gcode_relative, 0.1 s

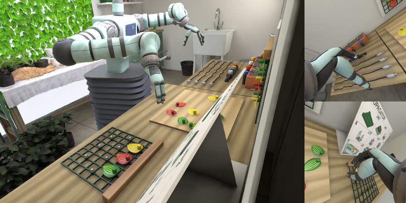R 370 -543 133, 0 -1 -100, 39 -92 1, 26, tips 12 20 104, 20 59 105, 6 58 105. L 468 -3 224, 0 0 -100, -100 0 0, 81, tips 13 10 103, 18 -89 104, 3 -90 105. Camera 500 -1109 412, -24 86 -45, 97 23 -7

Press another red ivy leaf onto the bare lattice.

T1 G91 G1 X6.9 Y21.2 Z-6.0 A-0.1 B-0.1 C0.6 S26.2
